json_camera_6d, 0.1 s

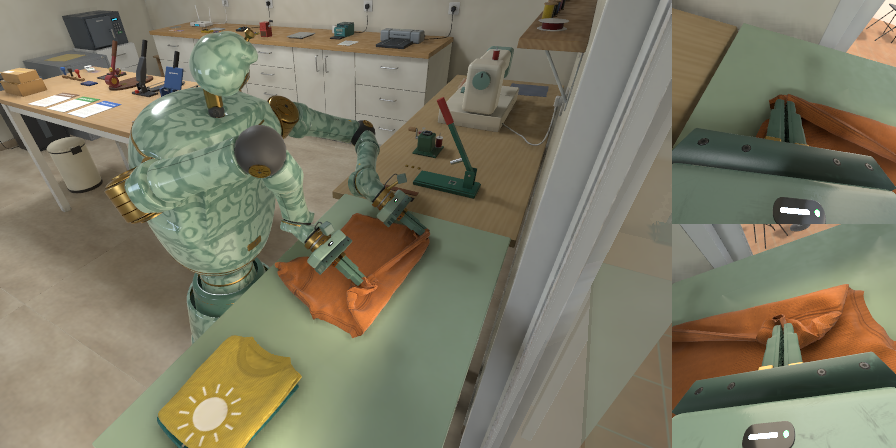R 55 133 928, 73 68 -10, -57 51 -65, 3. L 240 15 1080, 76 64 -7, -50 52 -69, 2. Base. Camera 1492, -4 -80 -59
{"right": {"position": [0.055, 0.133, 0.928], "rotation": [0.384, -0.528, -0.757, -0.567, 0.512, -0.645], "gripper": 0.003}, "left": {"position": [0.240, 0.015, 1.080], "rotation": [0.403, -0.563, -0.721, -0.502, 0.522, -0.689], "gripper": 0.002}, "base": [0.000, 0.000, 0.000]}

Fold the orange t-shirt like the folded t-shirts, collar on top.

{"right": {"position": [0.058, 0.129, 0.922], "rotation": [0.384, -0.529, -0.757, -0.568, 0.511, -0.645], "gripper": 0.000}, "left": {"position": [0.235, 0.011, 1.081], "rotation": [0.360, -0.592, -0.721, -0.502, 0.528, -0.685], "gripper": 0.000}, "base": [0.000, 0.000, 0.000]}
